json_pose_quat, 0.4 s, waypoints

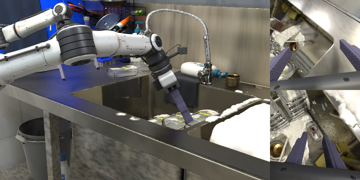R 593 -532 238, 35 -31 -88, -67 -74 0, 38. L 505 -96 327, -14 -57 -81, -75 59 -29, 122. Camera -326 -1219 646, 68 68 -27, 71 -71 0
{"right": {"position": [0.593, -0.532, 0.238], "rotation": [0.087, 0.906, -0.347, 0.226], "gripper": 0.038}, "left": {"position": [0.505, -0.096, 0.327], "rotation": [0.188, 0.379, -0.872, 0.246], "gripper": 0.122}}

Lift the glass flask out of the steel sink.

{"right": {"position": [0.629, -0.562, 0.148], "rotation": [0.085, 0.908, -0.344, 0.226]}}
